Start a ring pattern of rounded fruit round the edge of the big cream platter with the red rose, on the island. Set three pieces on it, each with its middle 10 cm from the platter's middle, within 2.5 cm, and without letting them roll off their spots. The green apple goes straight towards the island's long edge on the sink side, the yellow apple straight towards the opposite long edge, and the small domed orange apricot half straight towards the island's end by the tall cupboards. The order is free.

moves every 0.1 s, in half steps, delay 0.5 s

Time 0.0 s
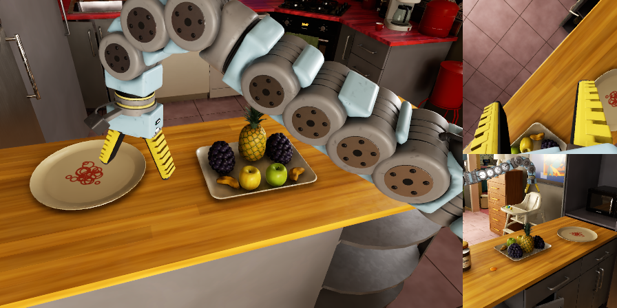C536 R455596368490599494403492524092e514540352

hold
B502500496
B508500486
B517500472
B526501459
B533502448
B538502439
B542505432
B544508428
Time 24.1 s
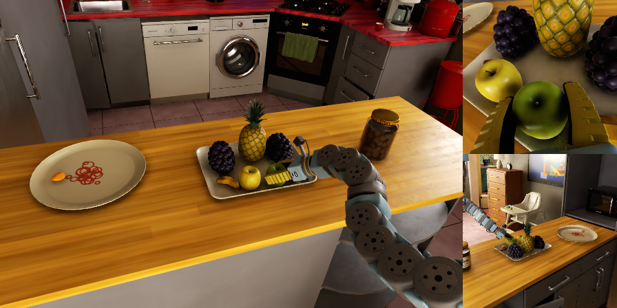C536 R537670458433559544555500584066e579637372

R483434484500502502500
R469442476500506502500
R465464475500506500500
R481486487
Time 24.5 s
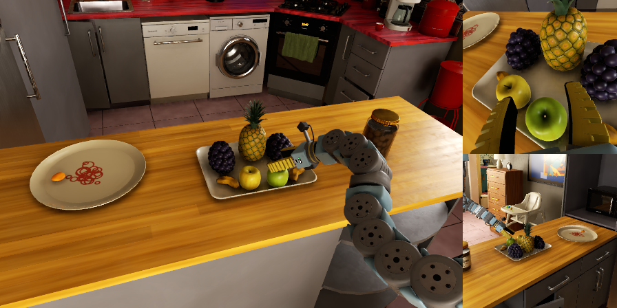C536 R538654458433559545555500583069e576629373

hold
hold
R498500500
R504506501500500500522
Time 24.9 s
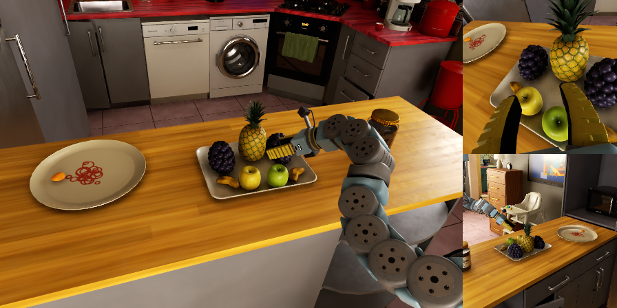C536 R533642453434559547558500582059e568622369

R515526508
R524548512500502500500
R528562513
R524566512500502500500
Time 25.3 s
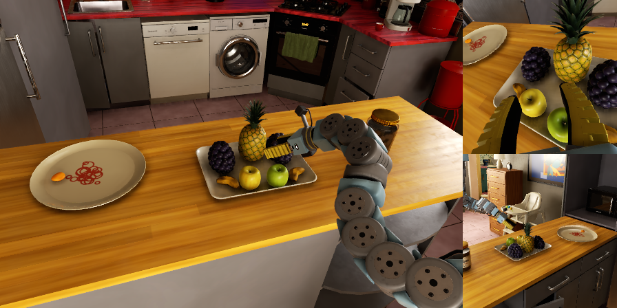C536 R532642453434558547558500581059e568622368

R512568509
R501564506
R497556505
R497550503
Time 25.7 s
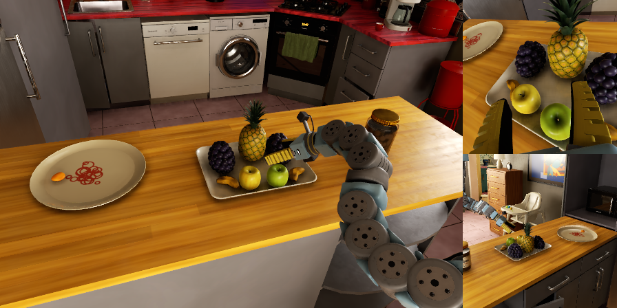C536 R537651455434559548559500581081e572628369

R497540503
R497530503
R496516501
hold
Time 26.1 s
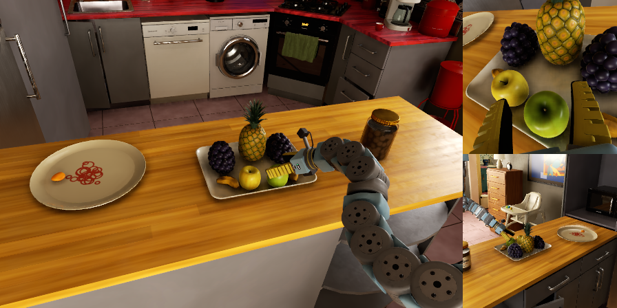C536 R538666457435559548559500581081e576635369

R500498500500502500472
hold
hold
hold
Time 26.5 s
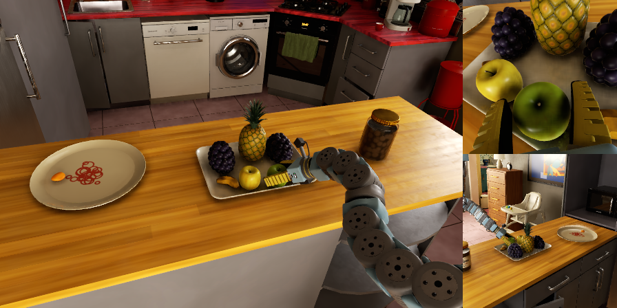C536 R537672457435559548559500581081e577638369

hold
hold
hold
hold
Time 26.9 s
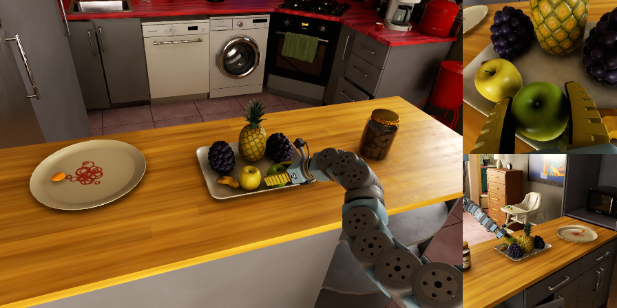C536 R537672457435559548560500580068e577638369

hold
R500484498
R502458499
R502438499
R503430497
R504424499
R499424498
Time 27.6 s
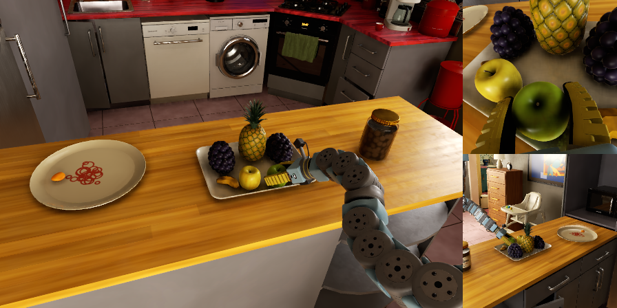C536 R537671457435559549560500580068e576637368

R489426495
R472436487500502500500e472472495
R459452482500504500500e468492486
R455468481500506500500e467500482
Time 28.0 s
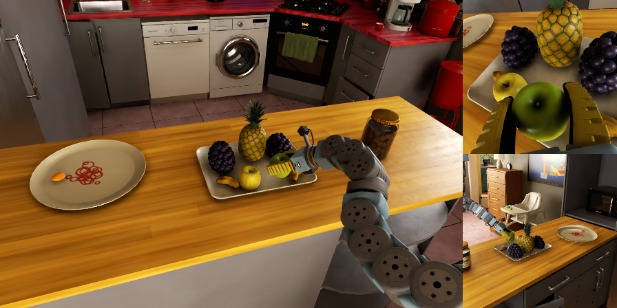C536 R538656456435559549560500580068e573630369

R463484485e473498483
R483494494
R498498500501500502500
hold
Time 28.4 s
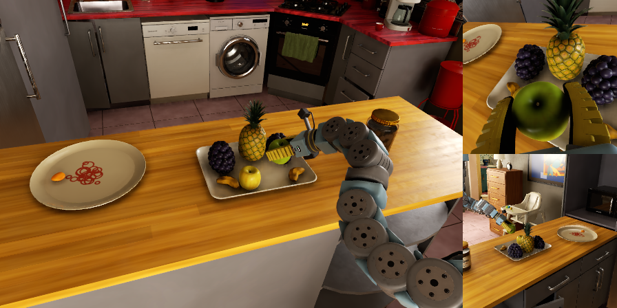C536 R533642454436559550561500579068e568624368

R502500500500500500500
B502500502
B508501507
B516504514
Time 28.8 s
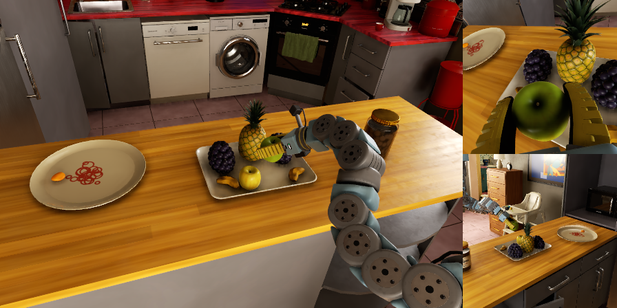C536 R528640452436558551562500578068e564624366

B524506521
B532506528
R499498502 B539506534
B546507540
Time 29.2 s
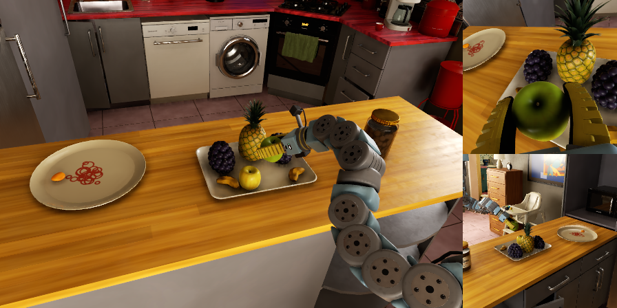C536 R527641452436558550562500579068e563624367

B552507544
B558505549
B562503552
B565501554
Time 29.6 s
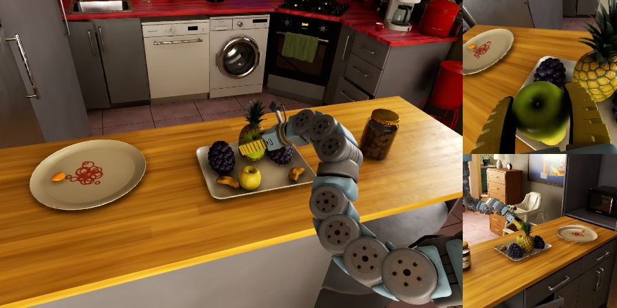C536 R508640458432558545555500583068e552624375

B567498556
B568495557
B568492557
B566490556
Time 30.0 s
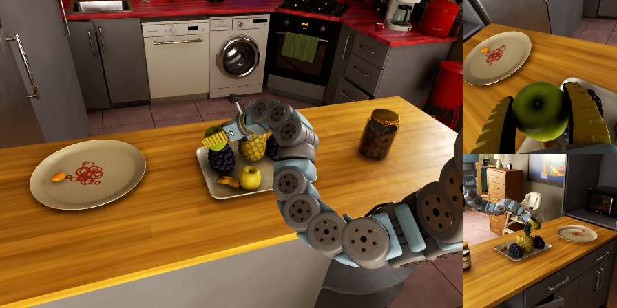C536 R476640465426558534542500591068e531624390

B564487554
B559485551
B553484547
B548484543
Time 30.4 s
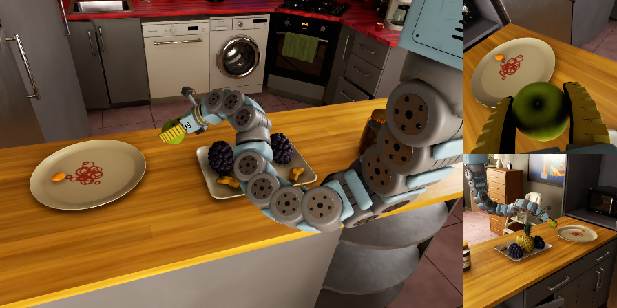C536 R441640470421558521526500597068e509624406

B541485538
B534486532
B527488526
B520490520
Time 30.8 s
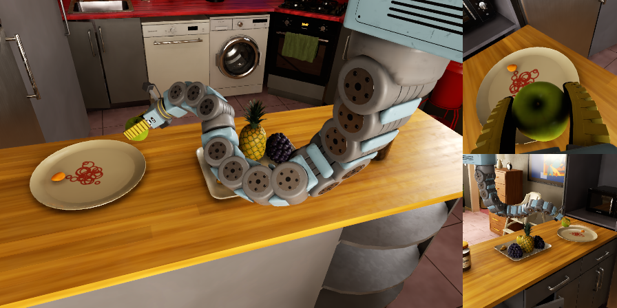C536 R414640471419558508510500600068e491624418

B513493513
hold
hold
hold
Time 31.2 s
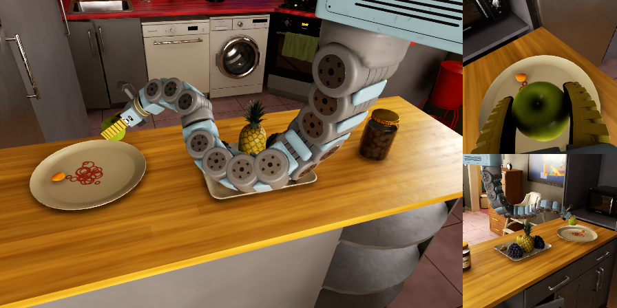C536 R399640469419558500500500600068e481624425

hold
hold
R479512515500506500500
R456528532500512500500
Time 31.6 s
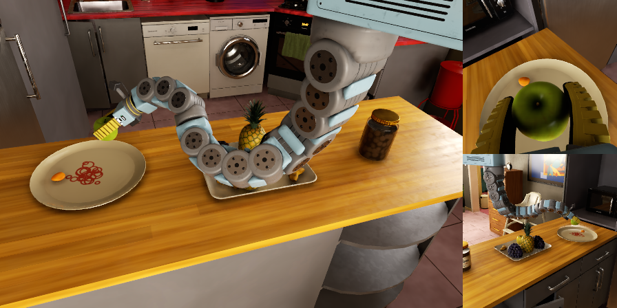C536 R396640469419558498497500600068e479624426

R443536541500516500500
R440542543502518499500
R441548541503516500500
R449554535501512502500
R457556526501510502500
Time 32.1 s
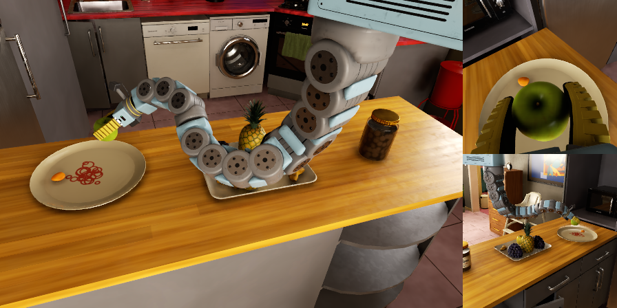C536 R393643471419558500500500600068e477625429

R464558519501508502500
R473558510
R480552507
R488546501
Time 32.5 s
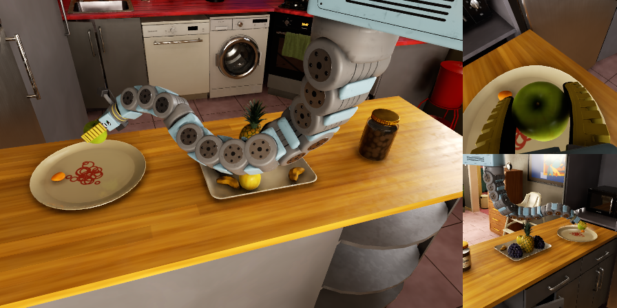C536 R379653480420559510512500599068e474627439

R497534500
R502518499
hold
hold
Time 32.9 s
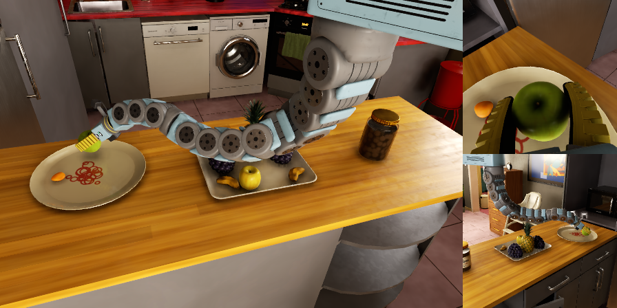C536 R372666484420559513516499599068e473630447

R498500501500500500520
hold
hold
hold
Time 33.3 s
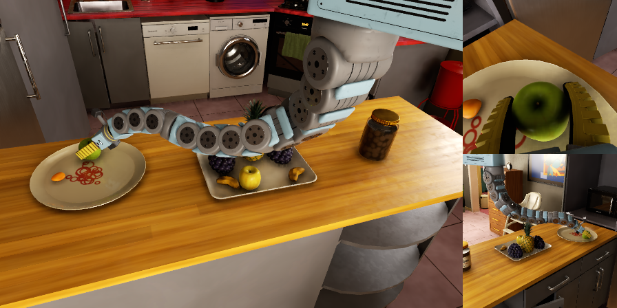C536 R371672484420559513516500599068e473631448

R504484499
R513458498
R521438495
R525432490
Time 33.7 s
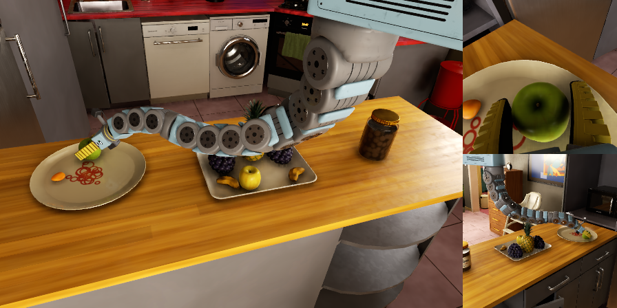C536 R371672484420559513516500599089e473631448

R532434479499498498500
R544442468499496498500
R554462456499494498500e513486429
R559478442500492500500e518488420
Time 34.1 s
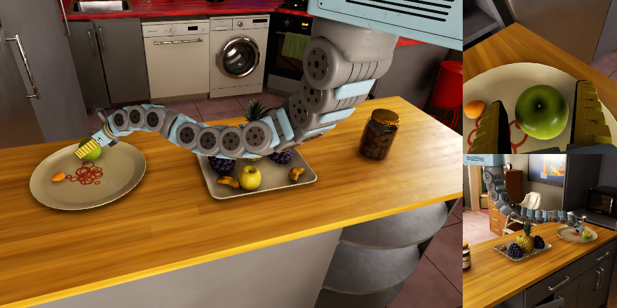C536 R373665484420559513516500599089e474630444

R565490436500492500500e523498416
R567496432499492498500e525504422
R560496437499492498500e528508433
R550496446500492497500e525512452
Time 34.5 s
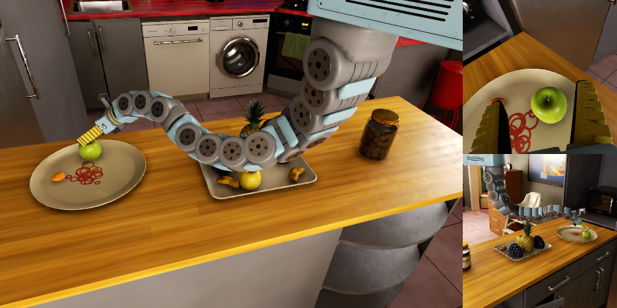C536 R382651478420558511514500599089e475626431

R538498460500494497500
R518500480
hold
hold
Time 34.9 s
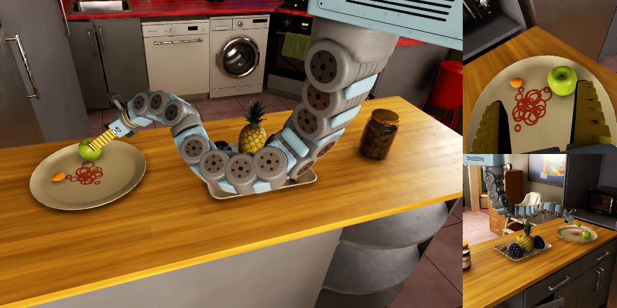C536 R396648465419558507508500600089e481627414

hold
hold
hold
R499500498
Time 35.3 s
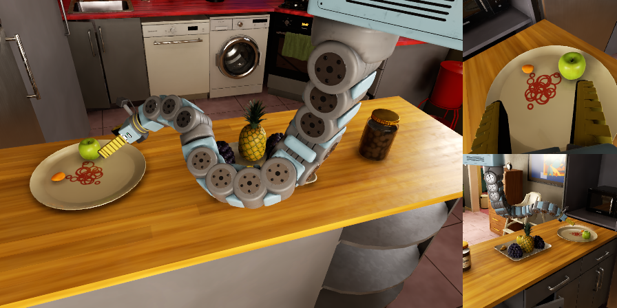C536 R403648458419559504505500600089e484628409

hold
R500502497
hold
R500500500
hold
B497502497
B491505491
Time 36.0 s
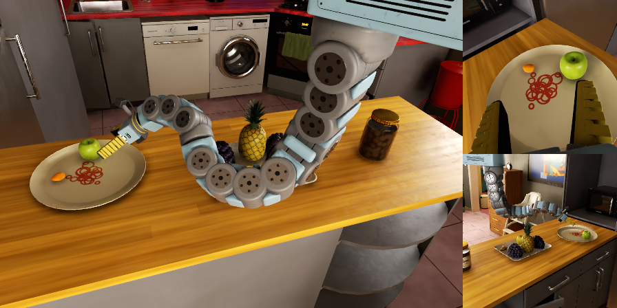C536 R402648458419559504505500600089e484628409

B483509483
B476512475
B468515468
B462518462
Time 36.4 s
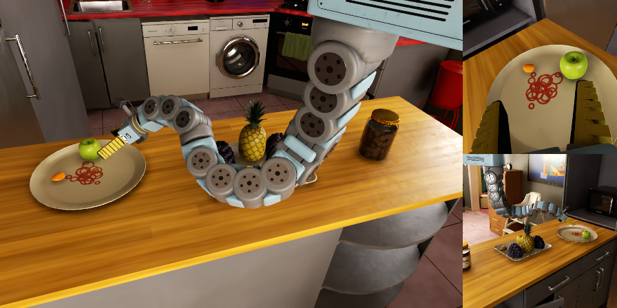C536 R403648458419559504505500600089e484628409

B455520456
B449521452
B443521448
B439519445
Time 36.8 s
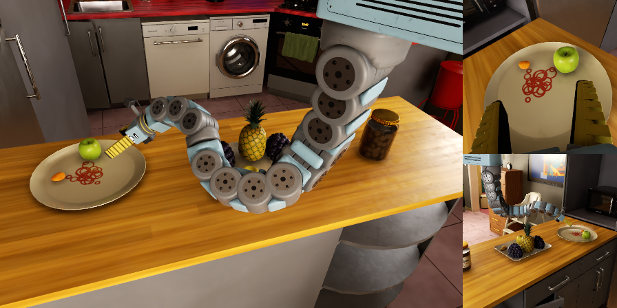C536 R412648460420559510512500599089e489628405

R501500498500500500500 B436517442
B434515441
R500500500 B433512441
B434508442
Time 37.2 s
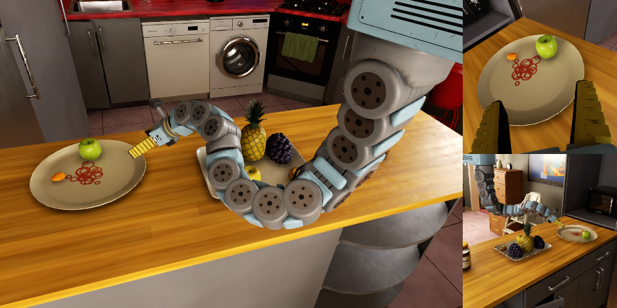C536 R433648460422559521526500596089e502628395

B436505443
B439503446
B444500450
B450497456
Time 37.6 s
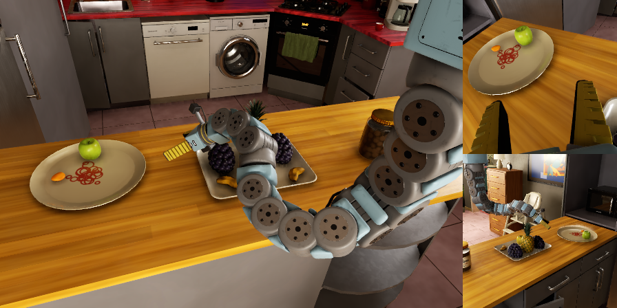C536 R465648457427559535543500590089e521628381

B457496461
B464496467
B472496474
B480497481
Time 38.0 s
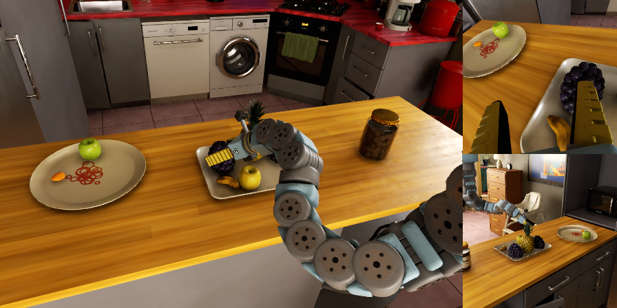C536 R498648451434559547558500582089e540628366

B488498489
hold
hold
hold
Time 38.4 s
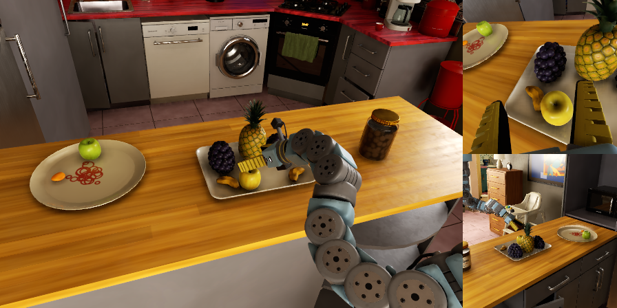C536 R520648445439559553566500575089e553628357

hold
hold
R497504503500498500491
R490526516500490500500
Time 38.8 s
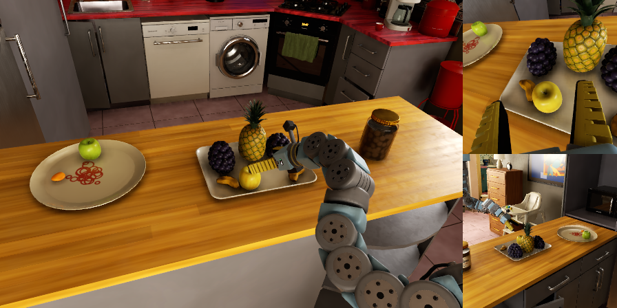C536 R524648444440559555568500574089e555628355

R480548530500482500500
R477562535500484500500
R474568531502490500500
R479566519
R484554513
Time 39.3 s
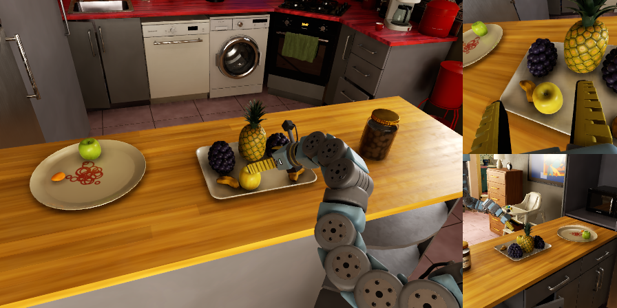C536 R523649445439559554566500575087e556629357

R489542510
R492532508
R497518503500500500500
hold
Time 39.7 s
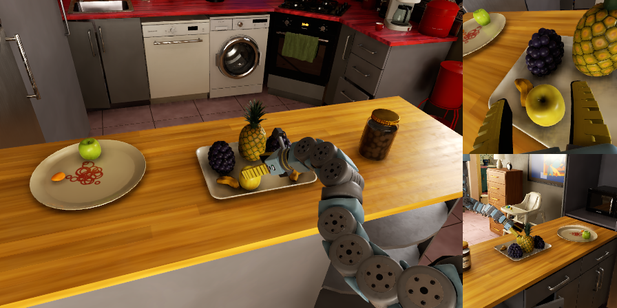C536 R517663452435559547558500581081e561635365

hold
R500500500500500500477
hold
hold
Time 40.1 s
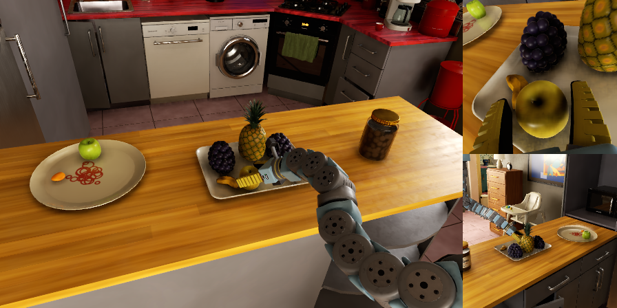C536 R515672454434559547558500581081e563638366

hold
hold
hold
R500496500
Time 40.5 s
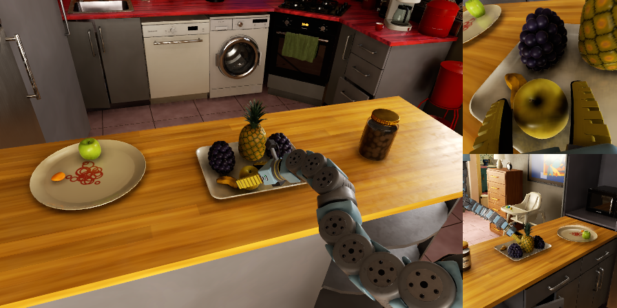C536 R515672454434559547558500581076e563638366

R500474500500500500490
R502448499
R504434499
R504428499
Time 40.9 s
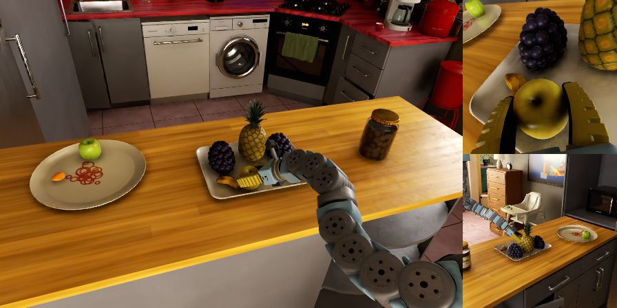C536 R515672454434559547558500581065e563638366

R502424499
R499424496
R485430492500502500500e481472501
R465440485e478488497
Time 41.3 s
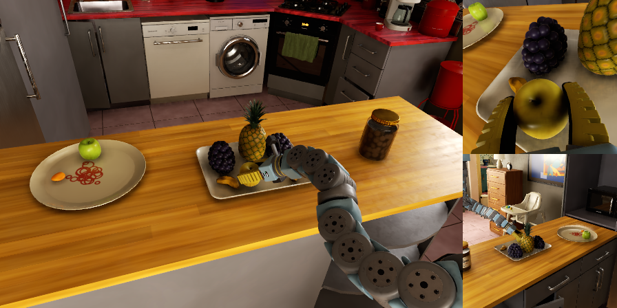C536 R515664453434559547558500581065e561633366

R457456483501502502500
R457476483
R472490489
R490496498
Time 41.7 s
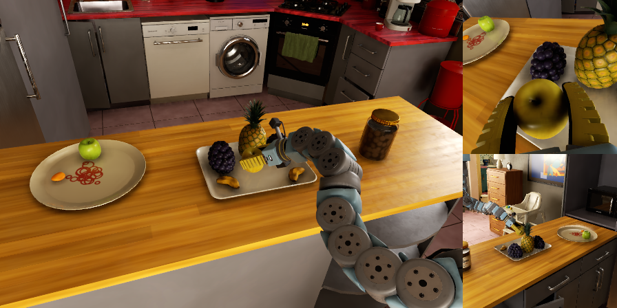C536 R515648452434559547558500581065e557626366

hold
hold
R500498500
hold
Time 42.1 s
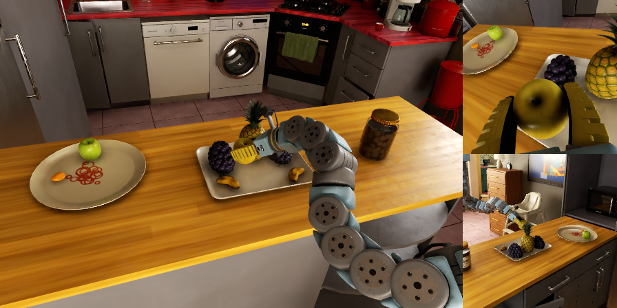C536 R506641448434558548559500581065e552624364

R500498502
hold
hold
hold
B503501503
